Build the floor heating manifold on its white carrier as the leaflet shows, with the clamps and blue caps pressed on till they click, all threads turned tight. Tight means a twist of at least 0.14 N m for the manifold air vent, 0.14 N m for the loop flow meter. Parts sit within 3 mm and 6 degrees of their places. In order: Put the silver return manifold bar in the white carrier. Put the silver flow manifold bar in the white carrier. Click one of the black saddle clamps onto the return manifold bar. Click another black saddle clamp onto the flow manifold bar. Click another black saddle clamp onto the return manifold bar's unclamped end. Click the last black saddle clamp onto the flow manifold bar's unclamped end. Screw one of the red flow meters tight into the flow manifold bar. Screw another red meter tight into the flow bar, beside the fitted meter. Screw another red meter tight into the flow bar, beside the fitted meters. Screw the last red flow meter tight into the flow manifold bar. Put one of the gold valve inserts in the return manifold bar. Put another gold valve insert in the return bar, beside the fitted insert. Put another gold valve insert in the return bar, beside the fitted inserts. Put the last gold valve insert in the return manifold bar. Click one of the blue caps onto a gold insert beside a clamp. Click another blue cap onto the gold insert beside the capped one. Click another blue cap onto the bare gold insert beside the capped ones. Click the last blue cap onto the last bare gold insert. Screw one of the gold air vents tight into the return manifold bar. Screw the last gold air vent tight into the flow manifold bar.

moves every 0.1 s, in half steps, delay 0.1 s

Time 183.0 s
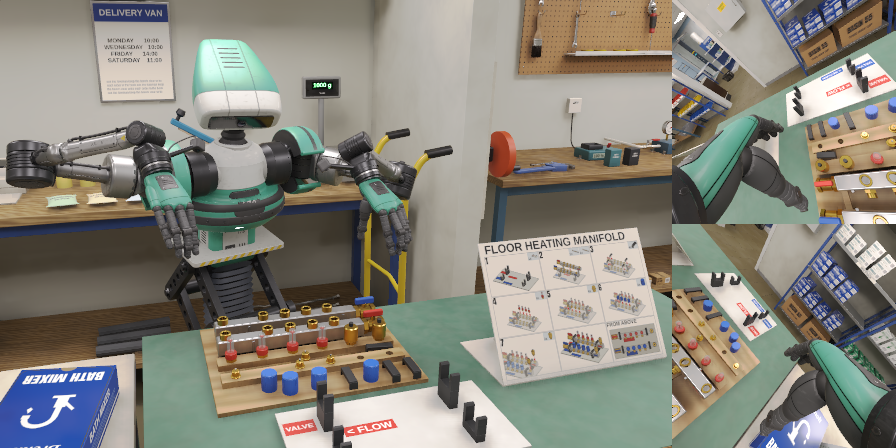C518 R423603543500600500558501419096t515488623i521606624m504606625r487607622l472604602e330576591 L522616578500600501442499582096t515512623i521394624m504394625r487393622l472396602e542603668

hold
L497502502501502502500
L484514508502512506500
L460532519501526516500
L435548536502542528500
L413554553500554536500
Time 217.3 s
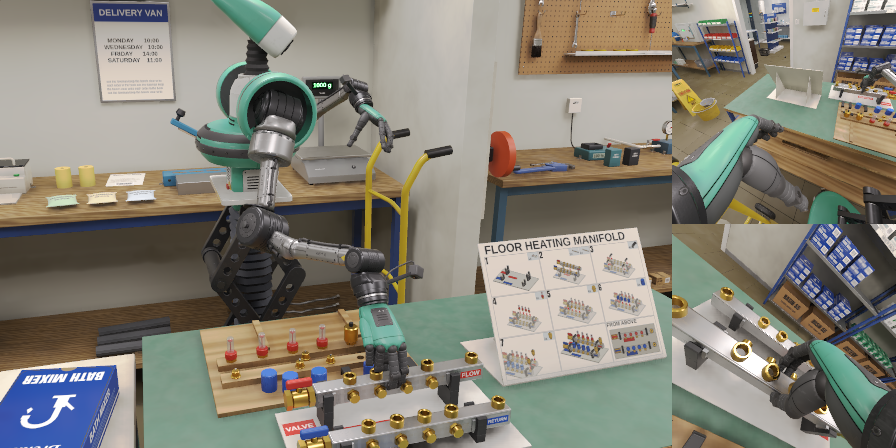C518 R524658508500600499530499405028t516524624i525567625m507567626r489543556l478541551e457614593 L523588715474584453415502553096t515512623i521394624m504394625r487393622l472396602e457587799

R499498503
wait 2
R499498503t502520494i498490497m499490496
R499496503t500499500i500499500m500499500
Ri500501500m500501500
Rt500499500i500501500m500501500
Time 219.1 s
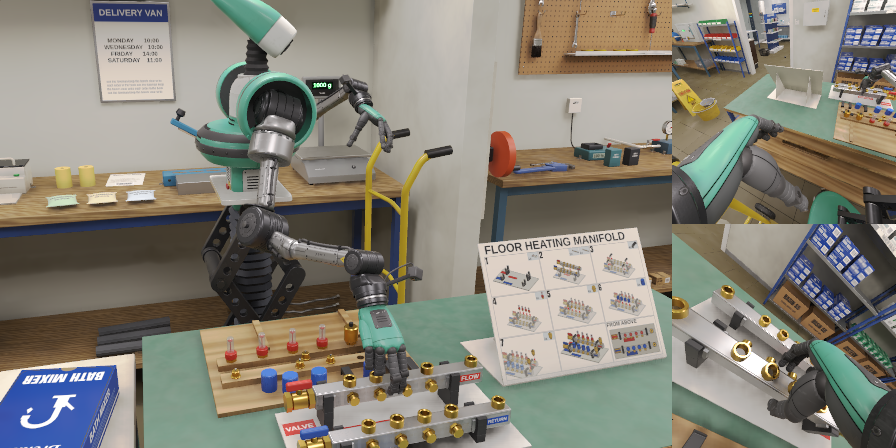C518 R524658509500600499530499405051t515514625i524580626m506580625r490541565l478539558e457614594 L523588715474584453415503553096t515512623i521394624m504394625r487393622l472396602e457587799

R500480500
R500478500
R500484500
hold
hold
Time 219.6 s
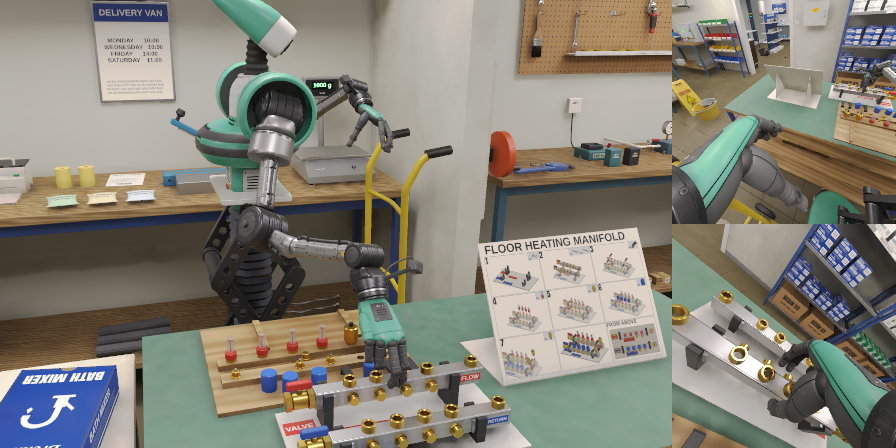C518 R524654509500600499530499405051t515514625i524580626m506580625r490541566l479539559e457614593 L523588715474584453415503553096t515512623i521394624m504394625r487393622l472396602e457587799

R500498500
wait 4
R499502498
hold
hold
hold
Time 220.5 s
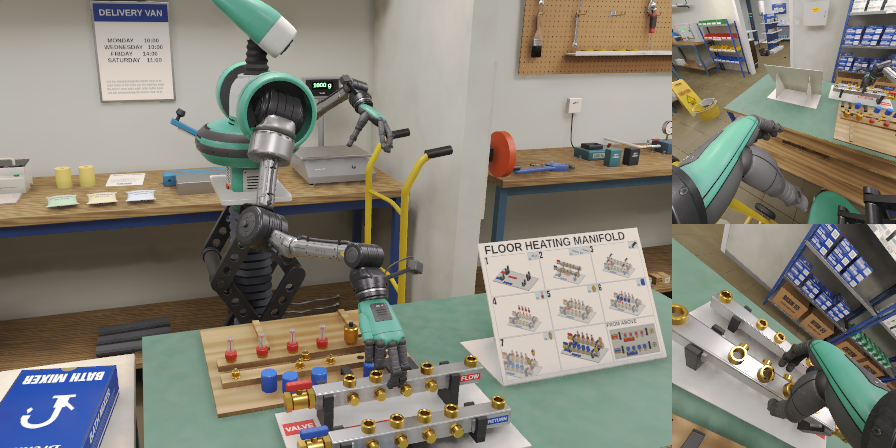C518 R524654508500600499530499405051t515514625i524580626m506580625r490541566l479539559e457614593 L523588715474584453415503553096t515512623i521394624m504394625r487393622l472396602e457587799

Rt500499500i500501500m500499500
Rt500494501i498508501m499490497
R500500500t500485501i495517501m499471479
Rt500478499i495521499m500466460
Rt500481498i494517497m500478460
Rm501492474
Rt500495499m501499488
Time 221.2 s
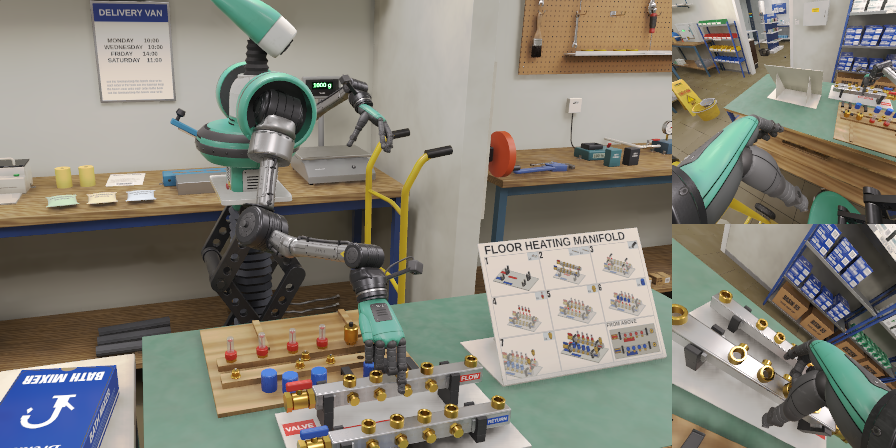C518 R524655508500600499530499405069t515490624i517604625m505544583r490541566l479539559e457614593 L523588715474584453415503553096t515512623i521394624m504394625r487393622l472396602e457587799

Rm501499494
Ri499500500m500500496
R499490503t500506501i499495501
R496472508t500511502i499489502
R484460523t500512501i500488501
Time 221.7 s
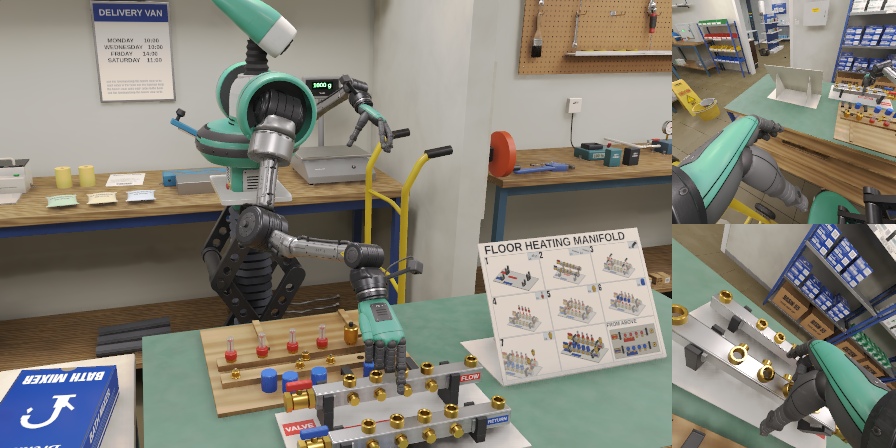C518 R524653509500600499530499405067t515491624i515602625m506544574r490541566l479539559e456614593 L523588715474584453415503553096t515512623i521394624m504394625r487393622l472396602e457587799

R467456548t500512500i500488500
R451474574t500508501i500492501m500500499r500500499
R438502594t500499500i500499500m501500500r500499500
R438530594t500502500i500499500m500500501
R448552578t501514499i501487499m500500499r500500499l500500499
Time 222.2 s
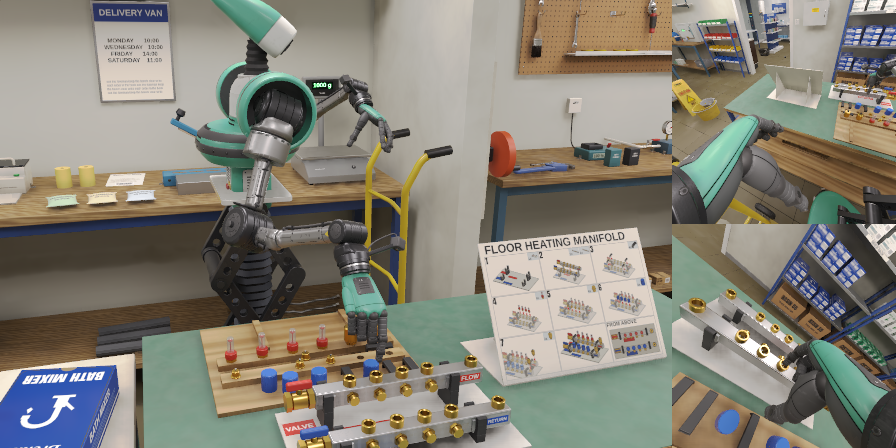C518 R513648525500600498530498405048t515503625i515589626m506544574r490540566l479539559e442618608 L523588715473584453415503553096t515512623i521394624m504394625r487393622l472396602e458587799

R467558551t500499500i500500499m499500500r501500500l500499500
R483550525t500501500i500499500
R494534509t499495500i499507500m500500501r500500501l500500501
R498518501
R500504500i500502500
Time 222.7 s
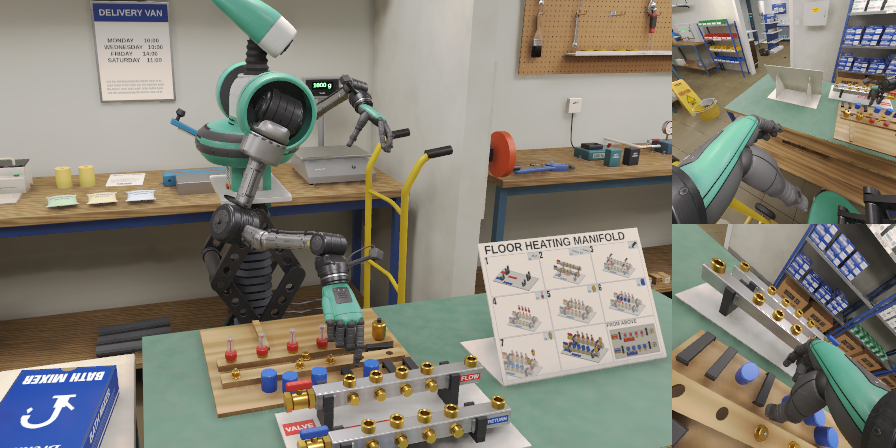C518 R506659534500600499530499405043t515507625i515587625m506544574r490540566l479539560e438619617 L523588715474584453415503553096t515512623i521394624m504394625r487393622l472396602e458587799

hold
hold
R501516497
R501532494
R501542494
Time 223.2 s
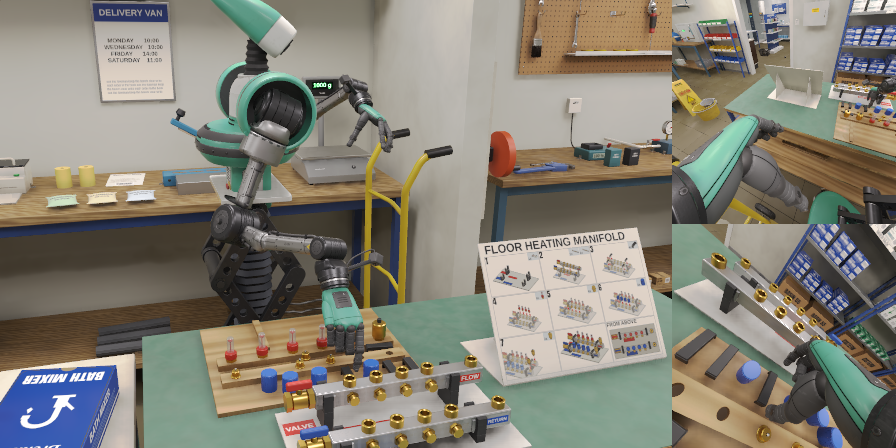C518 R506662534500600499530499405045t515506625i515588625m506544574r490540566l478539560e438619617 L523588715474584453415503553096t515512623i521394624m504394625r487393622l472396602e457587799

R502542496
R502538499
R500528500
R498516501
hold
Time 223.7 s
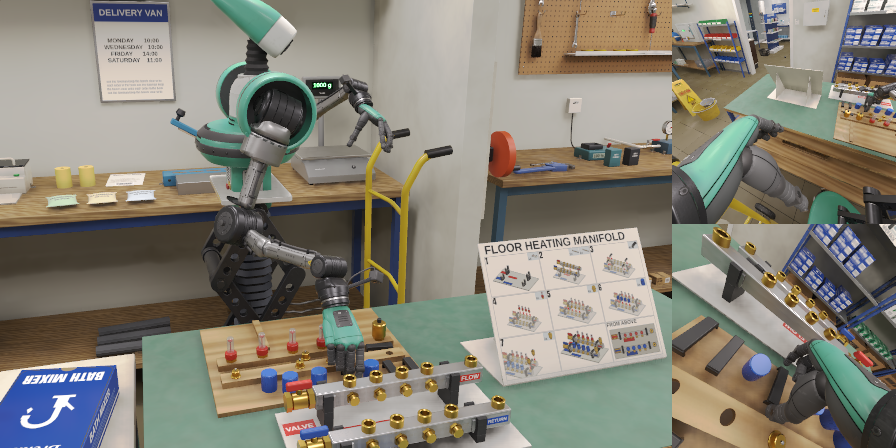C518 R507671533500600499530499405044t515507625i515588625m506544574r490540566l478539560e440620618 L523588715474584453415503553096t515512623i521394624m504394625r487393622l472396602e457587799

hold
hold
Rt500500499i500498500
Rt500502500i500495500
Rt500503500
Rt500504500i500495500
